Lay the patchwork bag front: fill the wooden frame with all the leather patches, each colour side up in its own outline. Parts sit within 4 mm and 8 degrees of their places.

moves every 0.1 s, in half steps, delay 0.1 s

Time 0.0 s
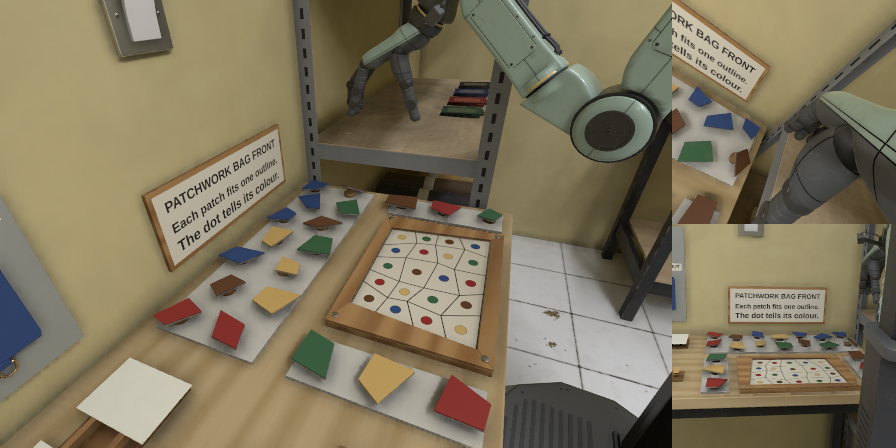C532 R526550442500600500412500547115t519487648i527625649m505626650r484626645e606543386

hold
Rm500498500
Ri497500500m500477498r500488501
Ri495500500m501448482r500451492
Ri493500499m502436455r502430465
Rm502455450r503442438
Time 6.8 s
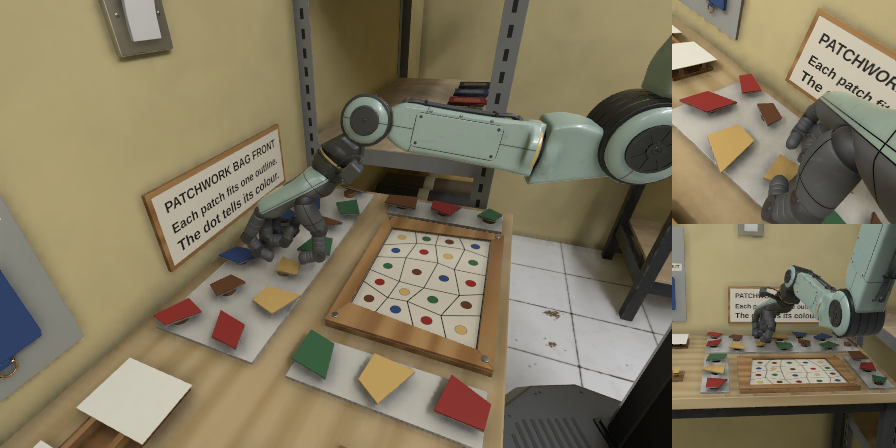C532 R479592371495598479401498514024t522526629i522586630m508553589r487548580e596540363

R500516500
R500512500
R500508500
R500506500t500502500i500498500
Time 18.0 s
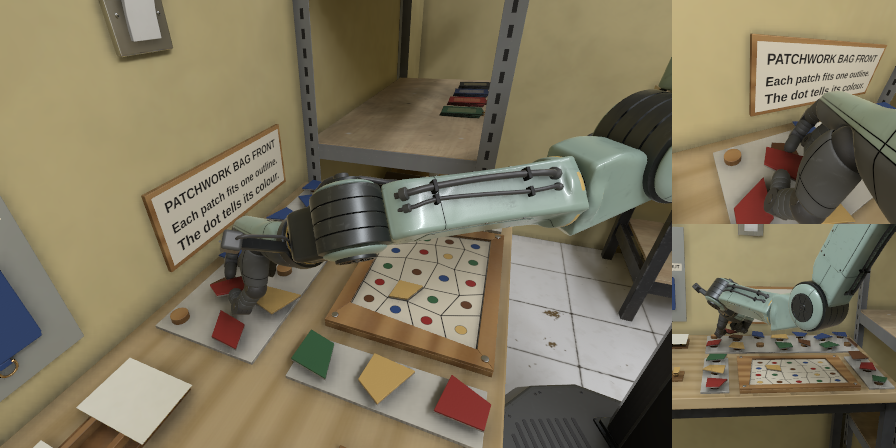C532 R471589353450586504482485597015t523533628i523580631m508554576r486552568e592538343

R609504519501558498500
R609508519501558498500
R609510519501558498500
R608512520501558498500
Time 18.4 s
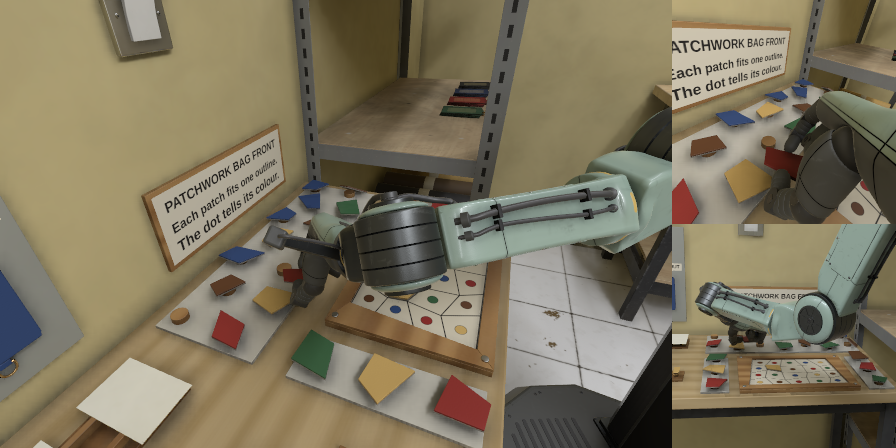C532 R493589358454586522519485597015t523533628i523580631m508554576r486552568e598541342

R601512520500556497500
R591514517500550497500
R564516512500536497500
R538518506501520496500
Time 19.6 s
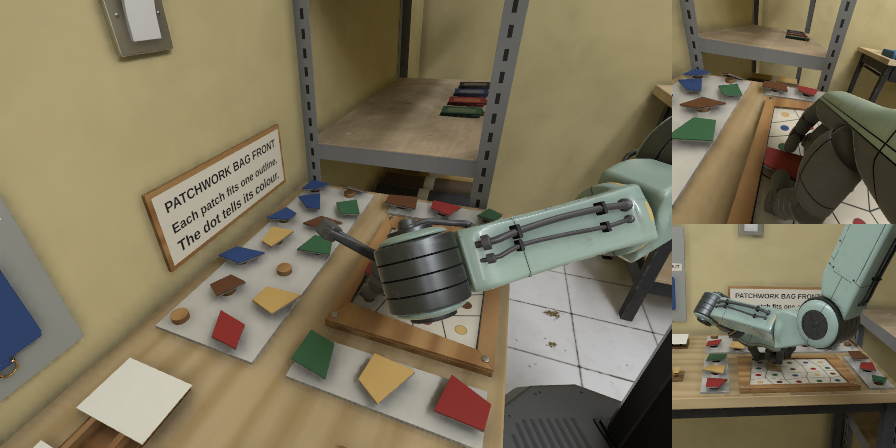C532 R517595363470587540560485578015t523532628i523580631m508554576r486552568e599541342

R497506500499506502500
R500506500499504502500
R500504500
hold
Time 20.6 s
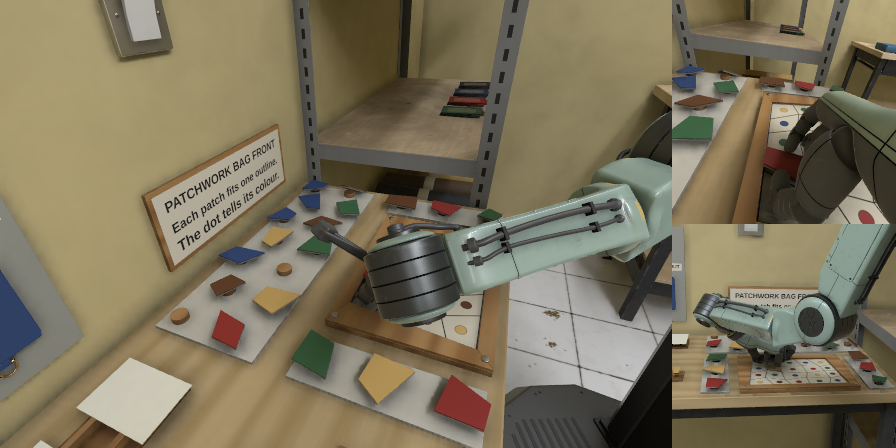C532 R517596363470587540563486576016t523532629i523580631m508554576r486552568e598541341

hold
Rt500498500i500501500
Rt500498500i500502500
Rt500496500i500505500m500500501r500500501
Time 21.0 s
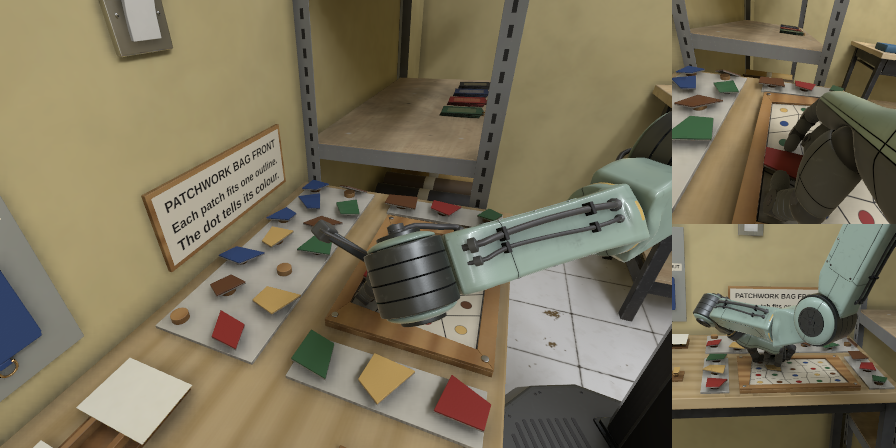C532 R517596363470587540563486576019t523530628i523582631m508554576r486552568e598541341

Ri499504499m500499506r500498505
Rm500500507r500499506
Rm500500507r500499506
R500498500m500500507r500499506
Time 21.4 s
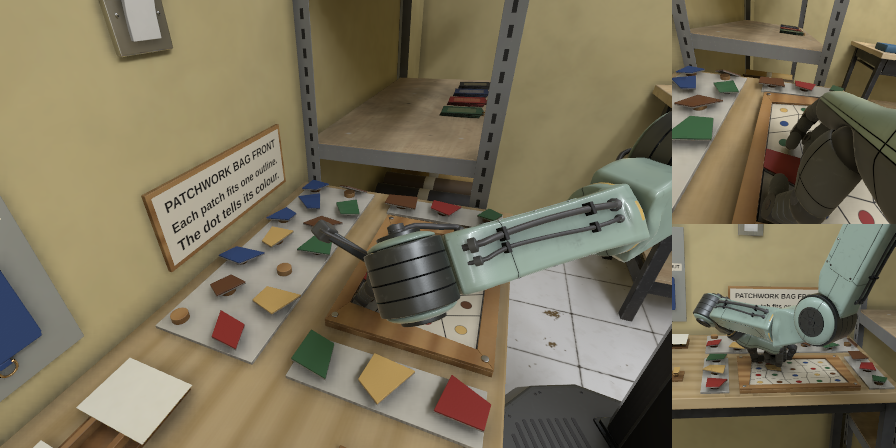C532 R517596363470587540563486576023t523527628i522586630m508553582r487551573e598541341

R500494500m500499506r500498505
R500488500r500498504
R500484500
R496480505498498499500t499496500i499503500
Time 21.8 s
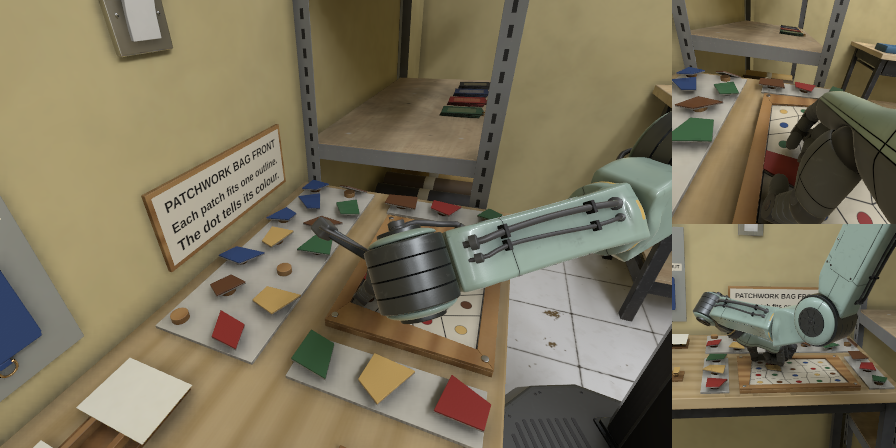C532 R517594363470587540563486576023t523527628i522586630m508552589r487548579e598541342

R490476513495496496500t499495500i499504500
R474476528490492493500
R453482547483484487500
R440486562477478480500
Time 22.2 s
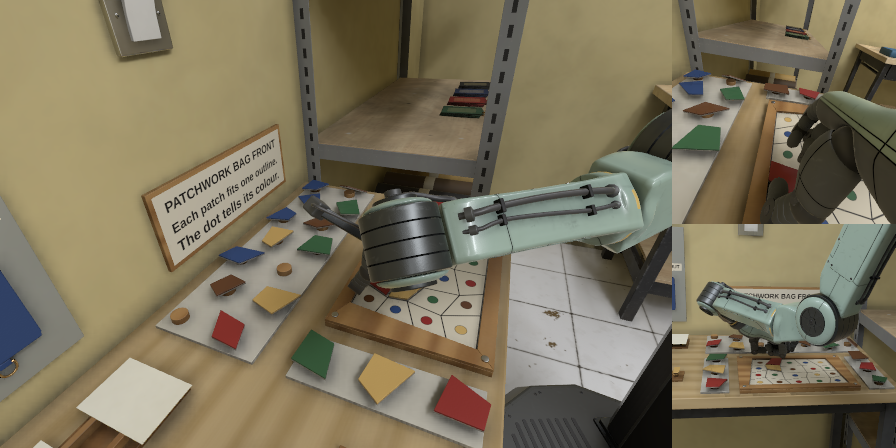C532 R511589368473591531557489582030t522522628i522590630m508552589r487548579e595540344

R431490570475474476500
R431496570475472476500
R434502566480474477500
R447510553485480481500
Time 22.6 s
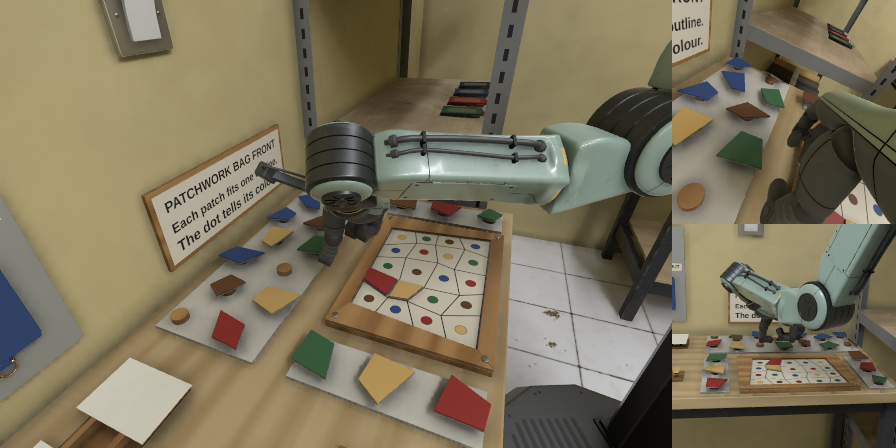C532 R499589381485598512540495591030t522522628i522590630m508552589r487548579e582534351

R466518534490486487500
R482516517495492494500
R494508505
hold
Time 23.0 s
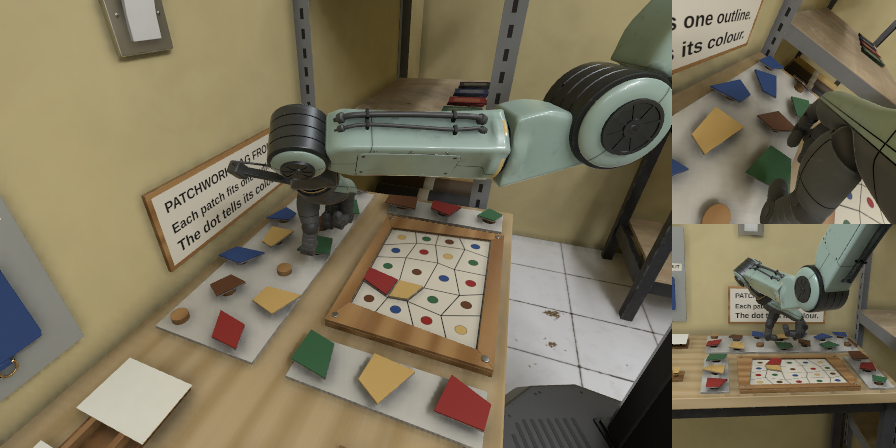C532 R492592387494600504532498595030t522522628i522590630m508552589r487548579e576530354

hold
hold
R500508500
R500514500502498501500
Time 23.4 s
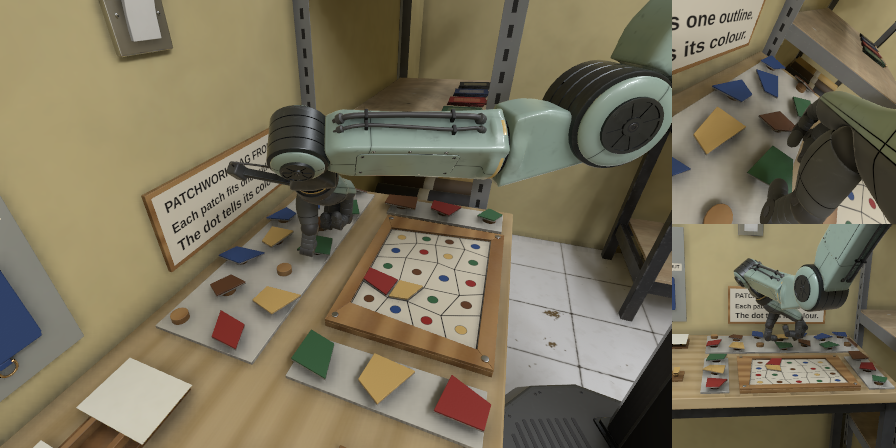C532 R492592387493600504532498595030t522522628i522590630m508552589r487548579e576530354

R501514498
R501512498
R500510500
R500506500t500502500i500498500
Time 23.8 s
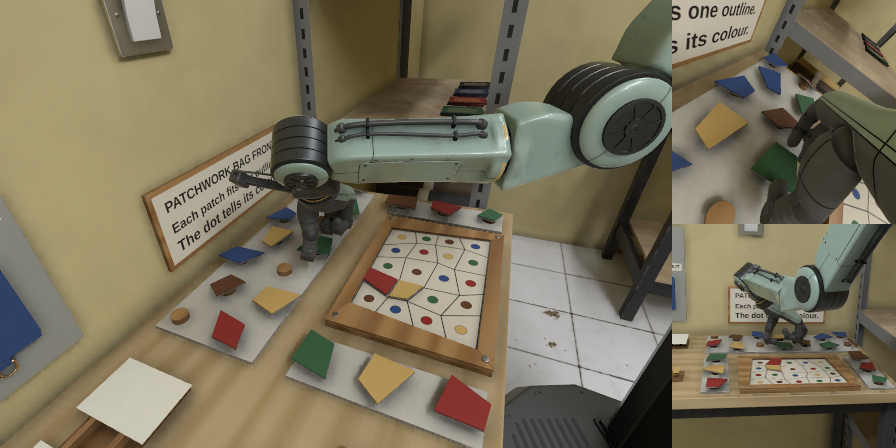C532 R492595387493600505531498595030t522522628i522590630m508552589r487548579e577530354

Rt501505500i501495500
R500500500
Rt500504500i500496500
Rt500501499i500498499
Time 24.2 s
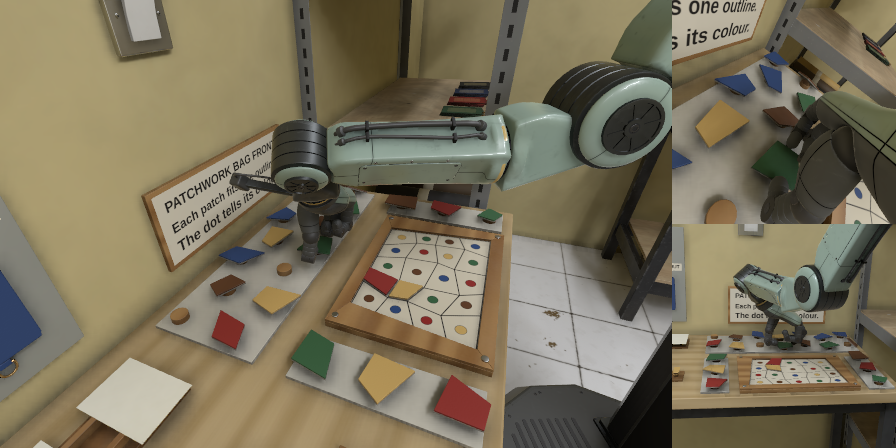C532 R492595387493600505531498595025t522525629i522587631m508552589r487548579e577530354

Rt500504499i501495498m500500498r500501498
Rt500507498i501493497m500500496r500500496
hold
Rt500508498i501492498m500500496r500500497
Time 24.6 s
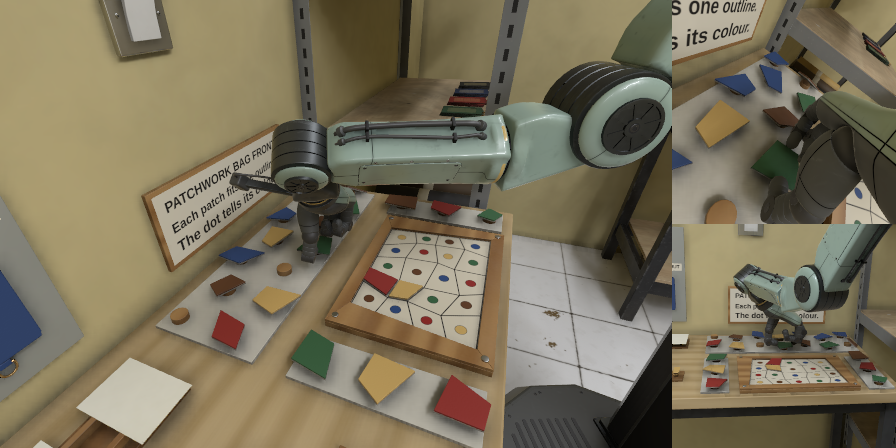C532 R492595387493600505531498595025t522525629i522587630m508552586r487548577e577530354

R500498500m500500496r500500497
R500492500m500500496r500500497
R500486500m500500496r500501497
R501482498500498500500m500500496r500501497
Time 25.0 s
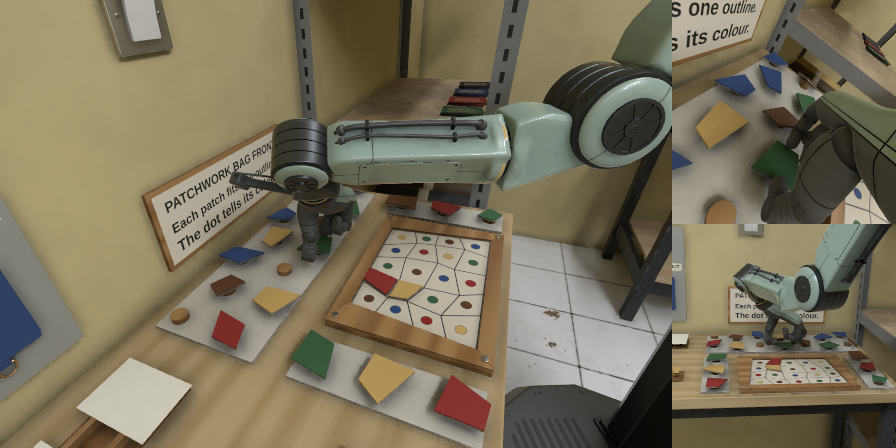C532 R492594387493600505531498595025t522525629i522587631m508552581r487548573e577530354

R507480498500492500500
R514482495498482499500m500501497r500501497
R525488491498466499500
R534492486500450500500
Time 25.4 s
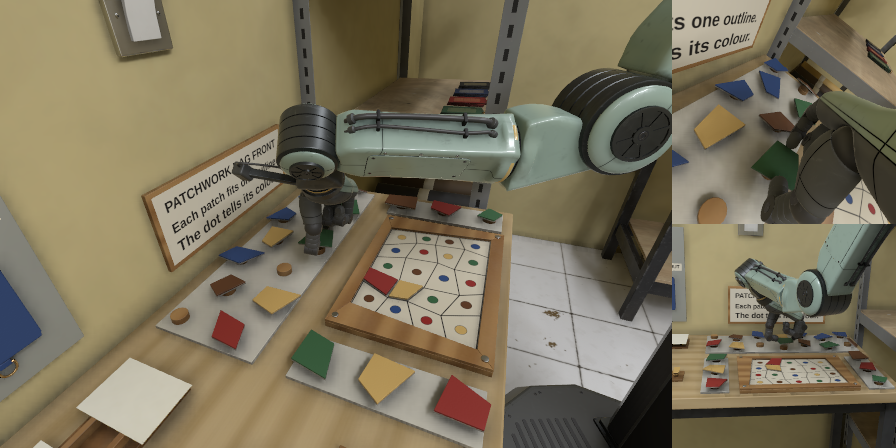C532 R494590386493600503521498598026t522525629i522587631m508553577r487550569e585535354

R541496483502440501500m500501499r500502499
R545498481502434501500
R549500479500430500500
R549502479500426500500
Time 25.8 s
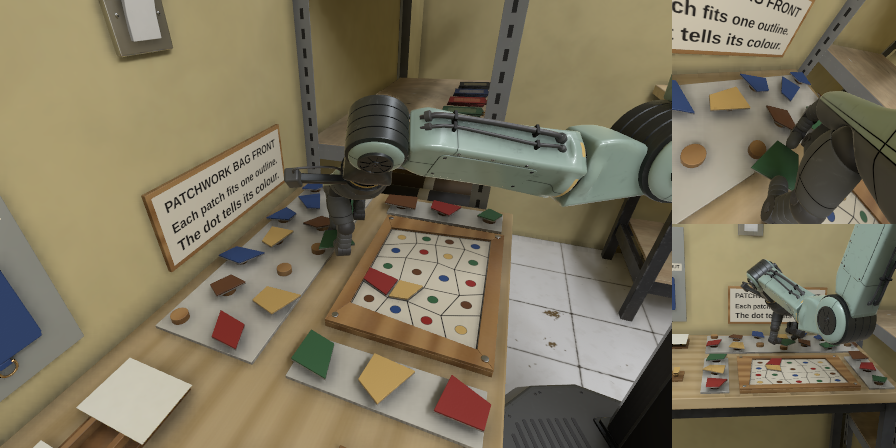C532 R503589382492600500474498597026t522525629i522587631m508554576r487552568e608545354

R547506478499428502500
R546508480499432502500
R542508482500436500500
R539510482500438500500
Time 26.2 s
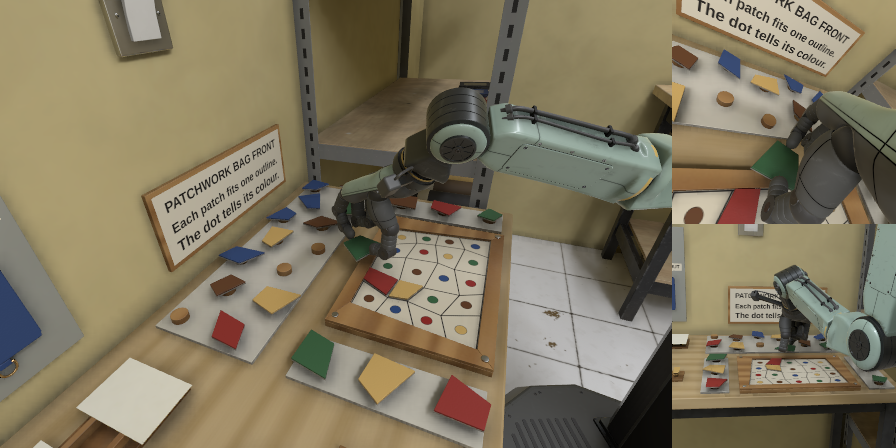C532 R515591377494600496425498566026t522525629i522587631m508554576r487552568e629548355

R538512484499442502500
R530514488499454502500
R520518490500470500500
R509514495498484499500
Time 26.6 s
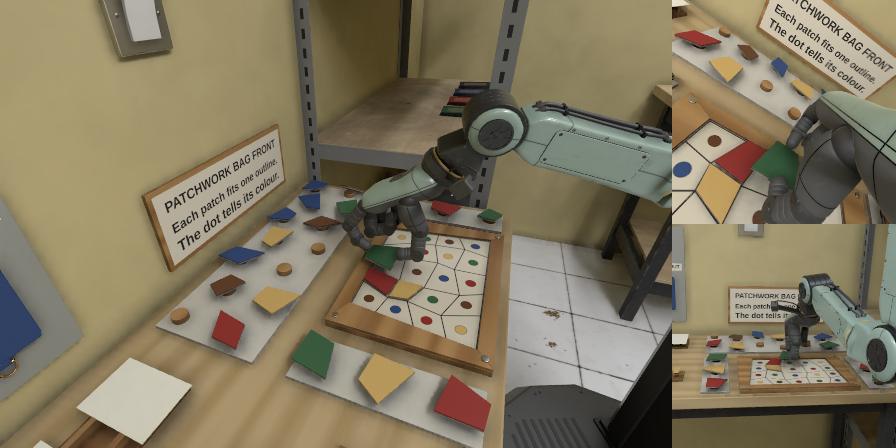C532 R521593374495600494407497538026t522525629i522587631m508554576r487552568e638548353

hold
R500502500
hold
hold
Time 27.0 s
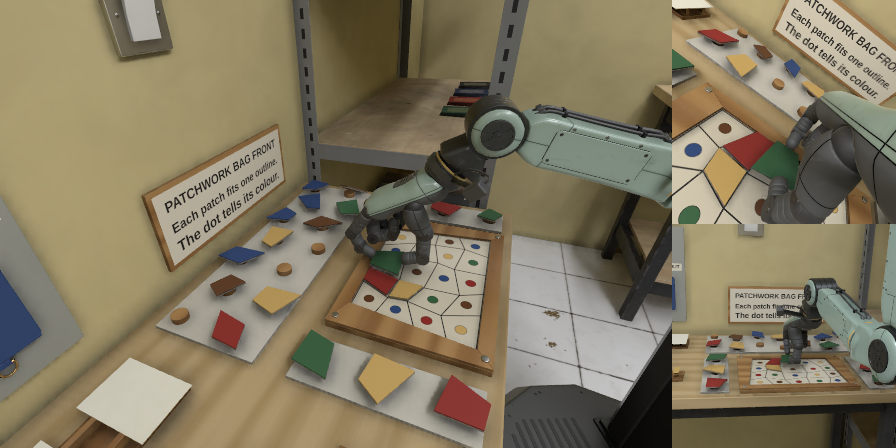C532 R522595373495600493406498533026t522525629i522587631m508554576r487552568e638548353

hold
R502502501
R503506502
R504508501
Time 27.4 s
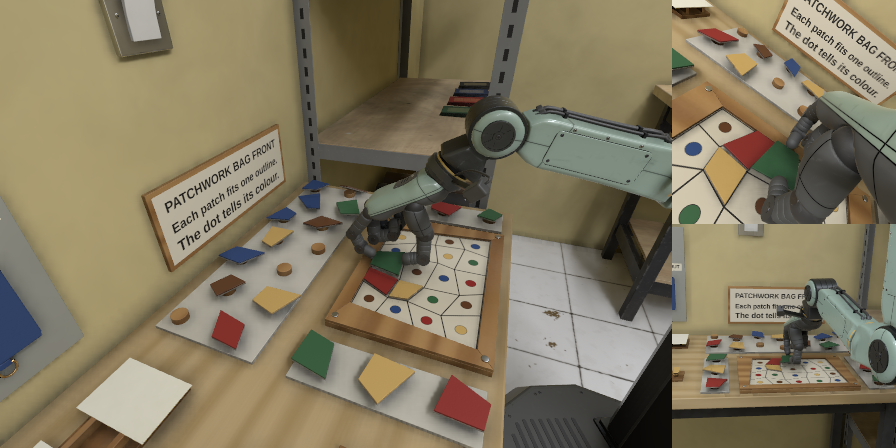C532 R522595374495600493406498534026t522525629i522587631m508554576r487552568e638548353

R503506500
R500502500
hold
hold
hold
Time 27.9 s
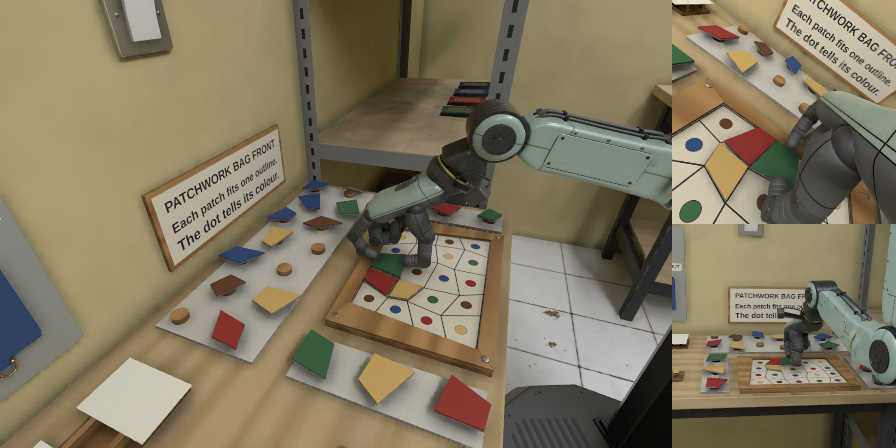C532 R522596374496600493406498534026t522525629i522587631m508554576r487552568e638548353

Rt500504499i501496499
Rt501500500i500499500
Rt500499500i500501500
hold
Rt499498500i499502500
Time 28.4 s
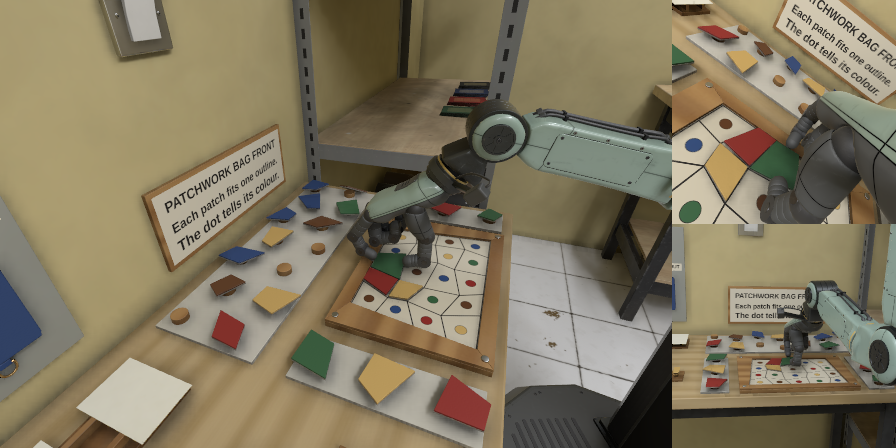C532 R522596374495600493406498534028t522524629i522588631m508554576r487552568e638548353

Rt499498500i499503500m500499506r500498505
Rm500498509r500497508
Ri500501500m500498509r500497508
R500498500m500500507r500499506
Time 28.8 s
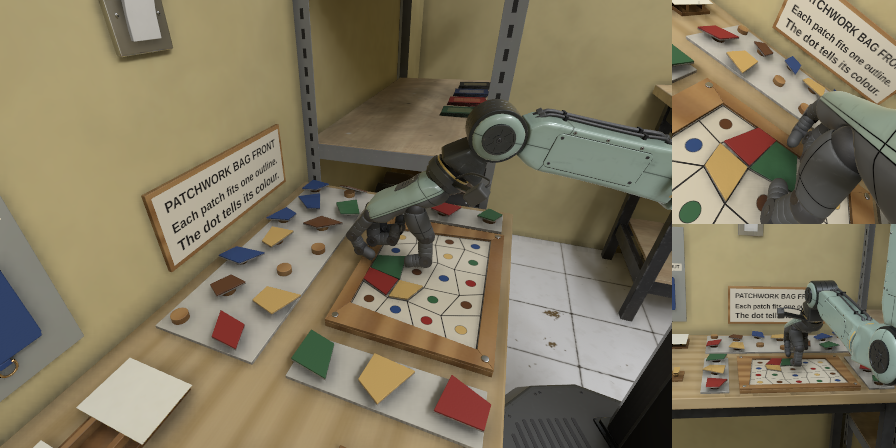C532 R522596374495600493406498534029t522523629i522590631m508552584r487549575e638548353

R500494500m500500505r500500504
R500488500
R500484500
R493484502t500503500i500497500
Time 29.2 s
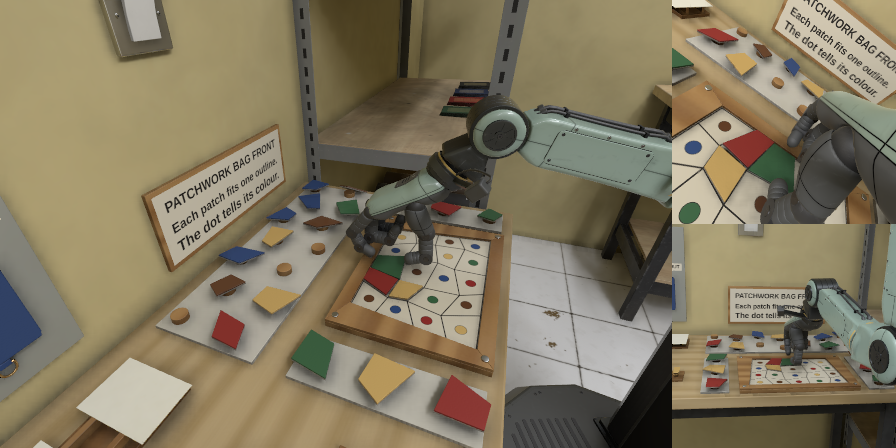C532 R522594374495600493406498534029t522523629i522590631m508552589r487549579e638548353

R480488507501502498500t500501500i500499500
R458486515504506495500t500503500i500497499m500500499r500500499
R426478527507510490500t500501500i500499500m500500501r500499501
R405472535510512490500t500500499i500497499
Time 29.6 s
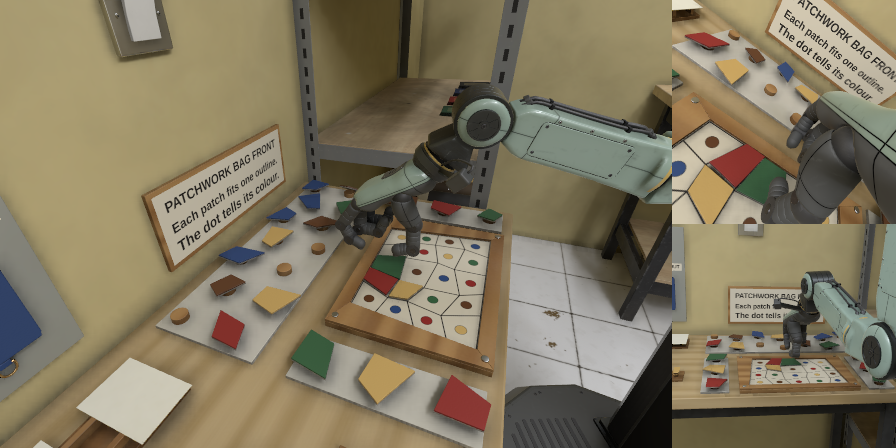C532 R513590377499600496407500538026t522525629i522587630m508552589r487549579e626548356

R395468538510512490500t501503499i501495499m500500499r500500499
R397468539511512489500t500501500i500499500m500501500r500501500
R398468538511512489500t500504500i500498500m500500499r500500499
R401468537510510490500t500500501i500502500m500500501r500500501
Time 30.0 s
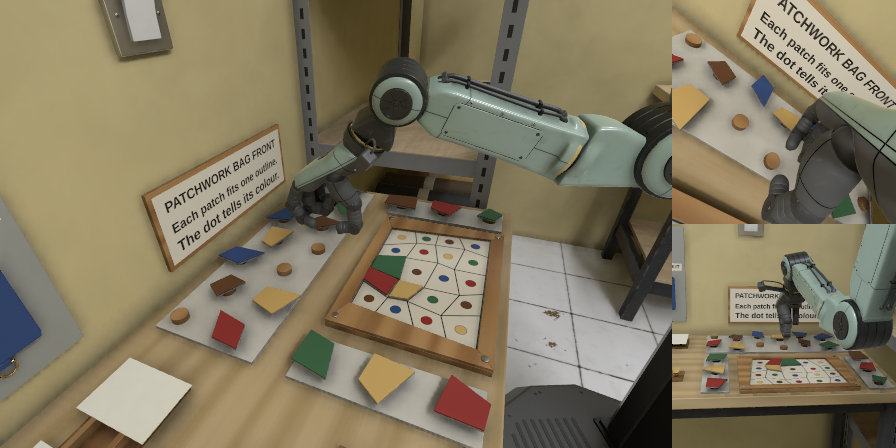C532 R488583387509600504412506547021t522528629i523584630m508552589r487549579e598541360

R404470537509510492500i500501500
R409472533507510490500
R432478526506508492500t500500499
R459486517505504496500
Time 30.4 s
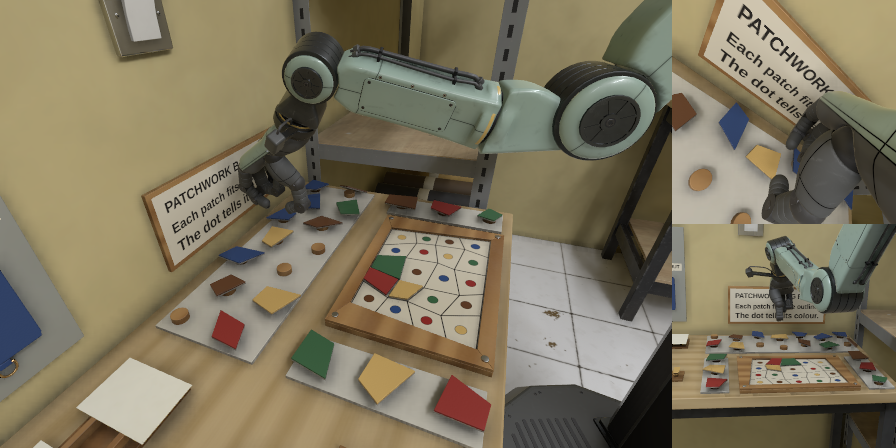C532 R472577393516598507416510553023t522527629i523585630m508552590r487549580e575529364

R482496507
hold
hold
hold
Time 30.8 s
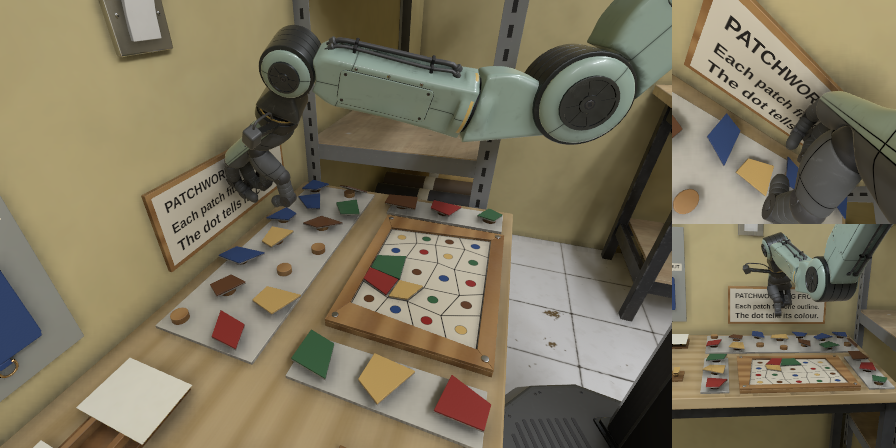C532 R470577394516598509416509553022t522527628i522585630m508552590r487549580e573527364

hold
hold
R500504500
R500514500e500516500
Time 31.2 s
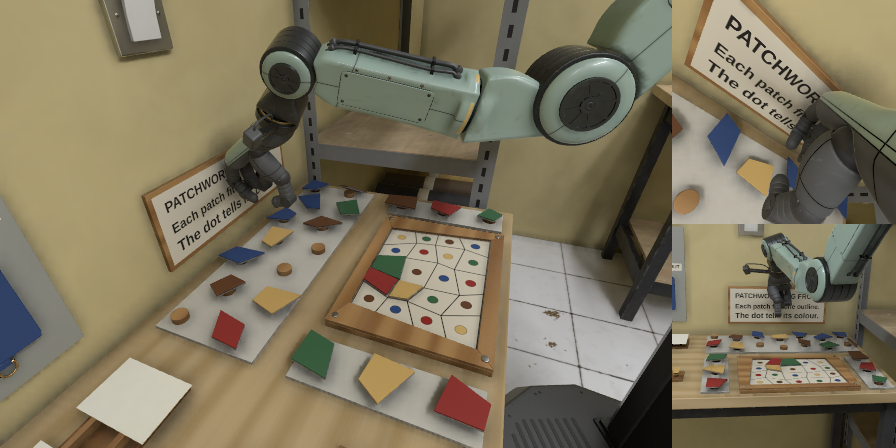C532 R470577394516598509416509553022t522527628i522585630m508552590r487549580e573527364

R500532500e500534500
R500546500e501544498
R500550500e501544498
R500546500e500542500
